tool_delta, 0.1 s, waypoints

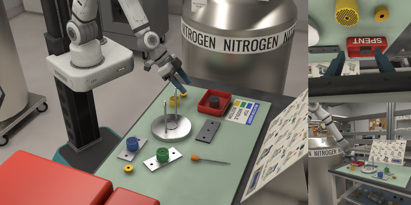R 83 799 1256, 60 77 -21, 33 0 94, 60. Base. Camera 900, -3 57 82, 100 5 0

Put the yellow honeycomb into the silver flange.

R527496488498500498500 B499500499
